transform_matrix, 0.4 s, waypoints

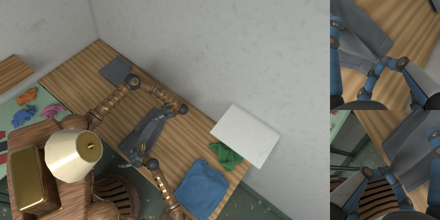R 335 141 932, -31 66 -69, 29 -62 -72, 0, tips 0 -3 178, 116 0 177, 0 14 176, -116 0 177. L 702 389 914, -26 56 -78, -33 71 62, 0, tips 0 3 178, 116 0 177, -1 -15 176, -116 0 177. Base. Camera 251 -400 2520, 25 42 -87, 90 -43 6
right matrix: 0.905 0.293 -0.308 0.335 0.425 -0.624 0.655 0.141 0.000 -0.724 -0.690 0.932; gripper: 0.000; thumb: 0.000 -0.003 0.178; index: 0.116 0.000 0.177; middle: 0.000 0.014 0.176; ring: -0.116 0.000 0.177
left matrix: -0.907 -0.331 -0.259 0.702 -0.421 0.711 0.563 0.389 -0.002 0.620 -0.785 0.914; gripper: 0.000; thumb: 0.000 0.003 0.178; index: 0.116 0.000 0.177; middle: -0.001 -0.015 0.176; ring: -0.116 0.000 0.177
base: 0.000 0.000 0.000

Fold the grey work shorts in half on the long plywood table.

right matrix: 0.905 0.293 -0.309 0.313 0.425 -0.625 0.654 0.192 -0.001 -0.723 -0.690 0.986; thumb: 0.000 0.025 0.155; middle: 0.000 -0.023 0.148
left matrix: -0.904 -0.329 -0.273 0.686 -0.427 0.691 0.583 0.425 -0.003 0.644 -0.765 0.952; thumb: 0.000 -0.026 0.155; middle: 0.000 0.023 0.147; ring: -0.115 0.000 0.177
